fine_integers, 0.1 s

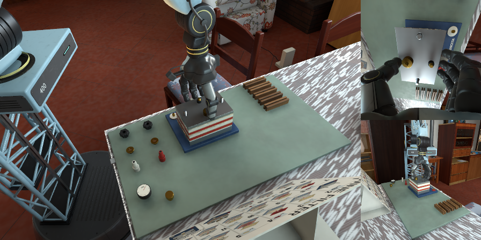R 634 -9 148, 4 -9 -100, -41 91 -10, 96, tips 0 -61 176, 30 59 178, 0 59 178, -30 58 178. Base. Camera 630 -607 709, -9 68 -73, 100 3 -9
63356,-914,14780,-6644,30490,-1471,9612,0,-6086,17580,3034,5866,17813,0,5856,17799,-3034,5849,17811,0,0,0

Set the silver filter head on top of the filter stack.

63364,-906,14865,-6716,30473,-1484,10500,0,-6684,17580,3034,6461,17811,0,6452,17797,-3034,6445,17809,1,3,2
